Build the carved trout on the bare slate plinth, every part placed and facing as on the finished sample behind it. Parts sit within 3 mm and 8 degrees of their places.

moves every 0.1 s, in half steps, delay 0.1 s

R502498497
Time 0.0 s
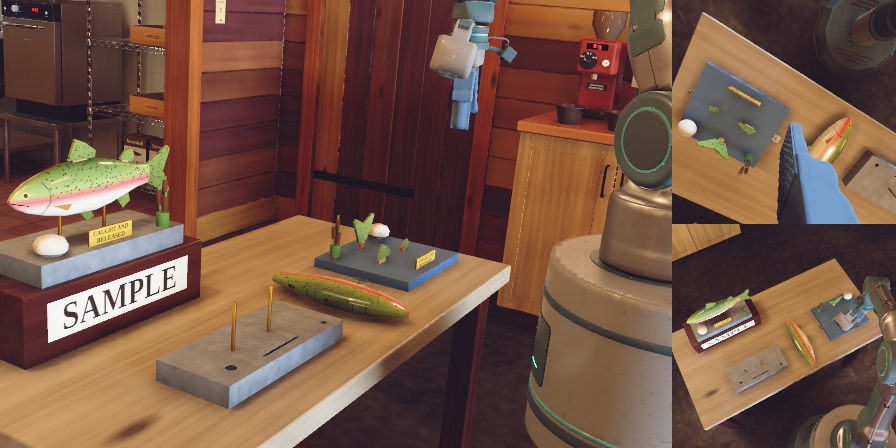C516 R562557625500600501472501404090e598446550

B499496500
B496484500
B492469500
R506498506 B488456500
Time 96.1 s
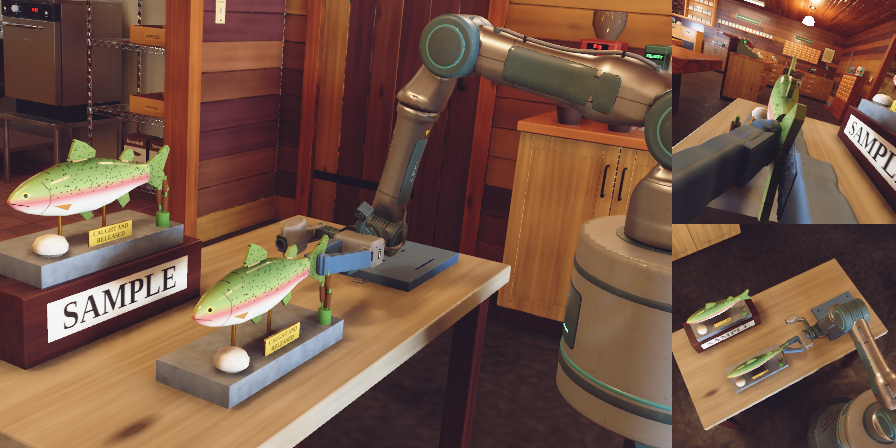C516 R498609566449500414414500551005e556520604

R497498489
R500498493
R500498496
hold
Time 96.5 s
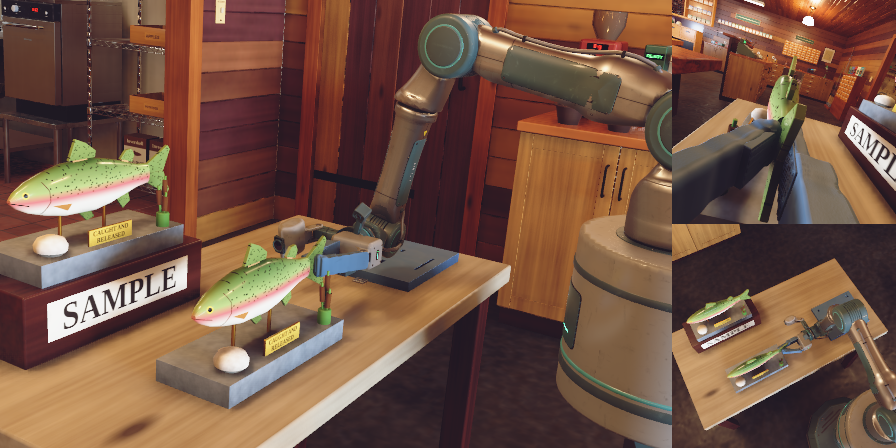C516 R497609564449500414414500551005e555519602

hold
R499498497500500500514
hold
hold
hold
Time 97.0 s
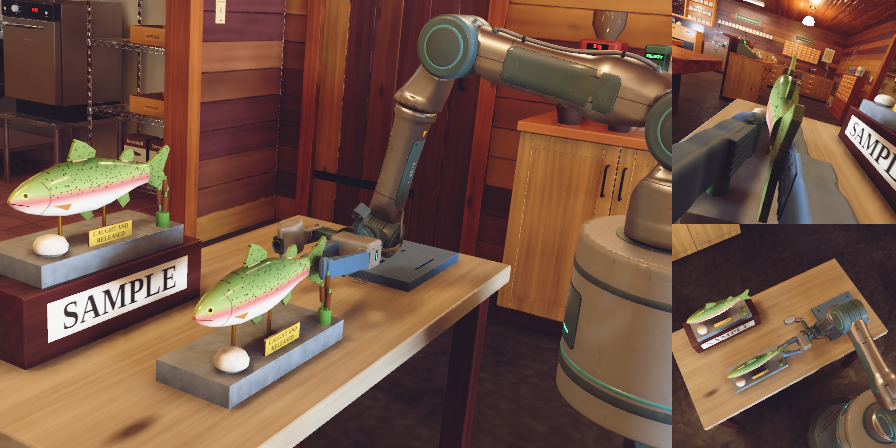C516 R496609564449500414414500551020e555520602

R504496505
R510498515
R520498533
R532498552
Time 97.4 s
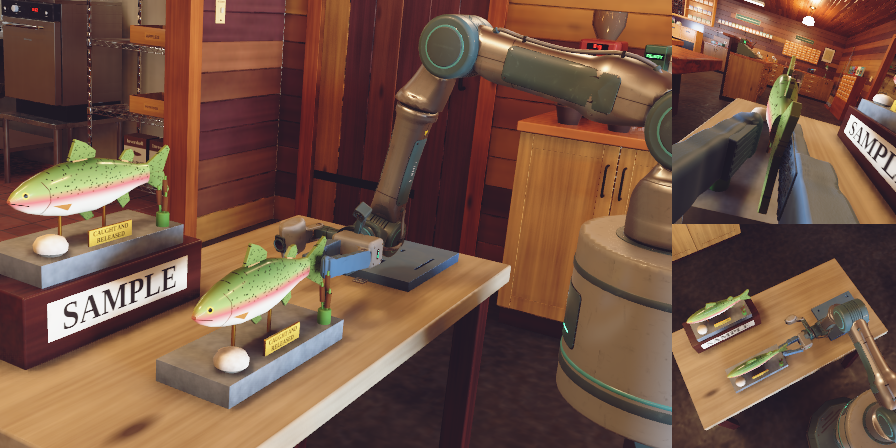C516 R498609567449500414414500551020e557520605

R540490566502500501506
R546478572
R543462568500500500540
R539452559500500500540
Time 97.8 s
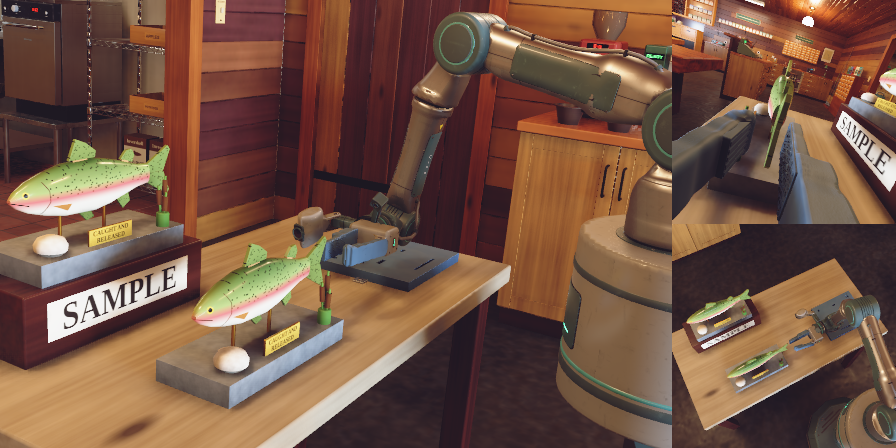C516 R506606581449500414414500551030e563518612

R528452543500500500540
R519464527
R510480515
hold
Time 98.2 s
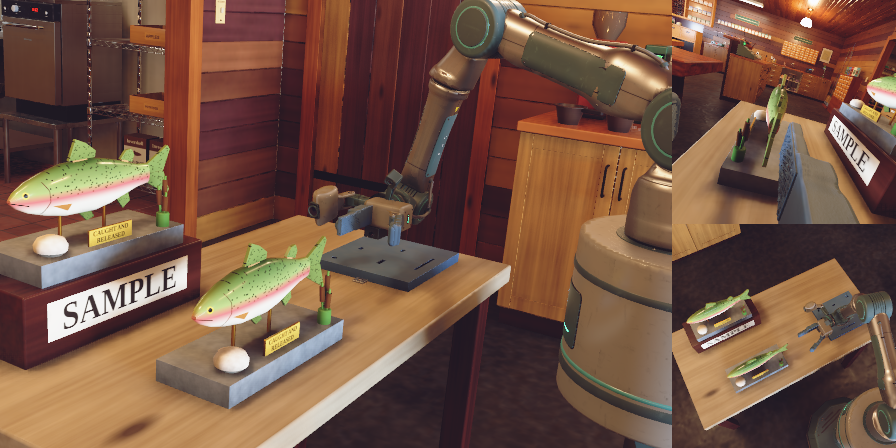C516 R511598589449500414414500551080e570512617

hold
hold
R502496497
hold
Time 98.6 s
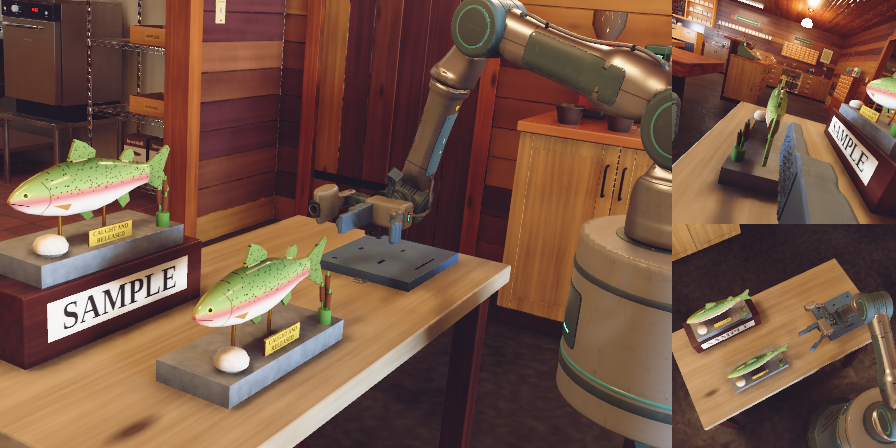C516 R511598590449500414414500551080e571511617

hold
hold
hold
hold
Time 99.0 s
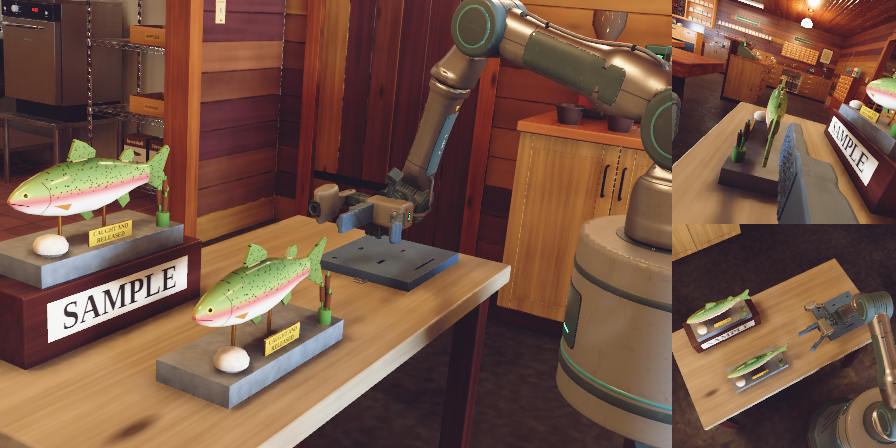C516 R511598590449500414414500551080e571511617

done
